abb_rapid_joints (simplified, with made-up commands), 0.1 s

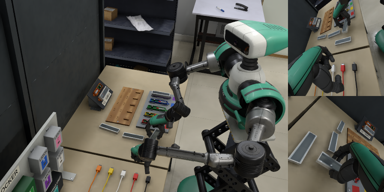R joints 70 13 -87 105 28 -110 109, 428 39 876, 2 -2 -100, 90 -43 3, 26, tips 15 26 124, 24 68 125, 6 68 125, -10 42 56, -22 42 51. L joints 98 70 -98 88 126 -69 -71, 491 311 958, 0 0 -100, -17 98 0, 25, tips 16 -19 106, 16 -74 108, 7 -44 74, -10 -40 66, -21 -39 59. Torso joints 265. Base. Camera 578 1225 1946, -6 -82 -57, -100 3 6
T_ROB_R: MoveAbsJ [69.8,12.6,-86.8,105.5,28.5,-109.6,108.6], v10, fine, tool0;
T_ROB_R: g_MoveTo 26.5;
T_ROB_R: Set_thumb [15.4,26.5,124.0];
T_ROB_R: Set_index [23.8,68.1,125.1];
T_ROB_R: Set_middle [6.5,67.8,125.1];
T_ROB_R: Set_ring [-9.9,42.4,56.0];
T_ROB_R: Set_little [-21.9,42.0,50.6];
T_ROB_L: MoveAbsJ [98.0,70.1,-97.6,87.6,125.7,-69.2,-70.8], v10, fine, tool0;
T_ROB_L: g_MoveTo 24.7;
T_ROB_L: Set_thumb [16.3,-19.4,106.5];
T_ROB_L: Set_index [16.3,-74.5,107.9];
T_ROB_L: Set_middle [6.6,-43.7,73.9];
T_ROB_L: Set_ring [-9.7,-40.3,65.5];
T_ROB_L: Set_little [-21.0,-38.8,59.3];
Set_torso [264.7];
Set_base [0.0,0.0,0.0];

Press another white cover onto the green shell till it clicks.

T_ROB_R: MoveAbsJ [72.9,21.6,-87.7,114.7,30.2,-103.5,101.5], v400, fine, tool0;
T_ROB_R: g_MoveTo 11.5;
T_ROB_R: Set_thumb [16.2,37.3,121.4];
T_ROB_R: Set_index [23.3,63.2,124.0];
T_ROB_R: Set_middle [6.2,61.8,123.2];
T_ROB_R: Set_ring [-10.4,41.9,56.6];
T_ROB_R: Set_little [-21.5,42.0,50.5];
T_ROB_L: MoveAbsJ [98.1,70.1,-97.5,87.7,125.6,-69.2,-70.7], v10, fine, tool0;
T_ROB_L: g_MoveTo 25.2;
T_ROB_L: Set_thumb [16.4,-18.8,106.8];
T_ROB_L: Set_index [15.9,-74.5,107.8];
T_ROB_L: Set_middle [6.6,-43.7,74.0];
T_ROB_L: Set_ring [-9.7,-40.5,65.6];
T_ROB_L: Set_little [-20.7,-38.8,59.3];
Set_base [0.0,-0.1,0.0];
